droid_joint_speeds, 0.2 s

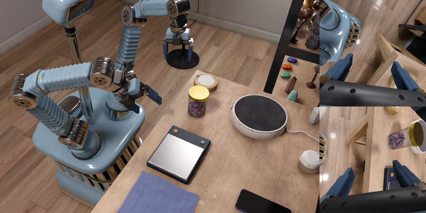R joints -12 -14 13 94 -3 70 89, 401 -139 955, 49 40 -78, 77 22 60, 94. L joints -18 -1 10 76 -17 108 -50, 369 197 942, 7 -6 -100, 96 29 5, 94. Torso joints 243. Camera 804 -837 1743, -32 63 -70, 89 46 1

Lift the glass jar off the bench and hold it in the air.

[0.14, -0.11, -0.02, 0.42, 0.43, -0.97, 0.87, 0.00, -0.04, -0.21, 0.00, 0.22, 0.07, -0.10, -1.25, 0.00, 0.000]
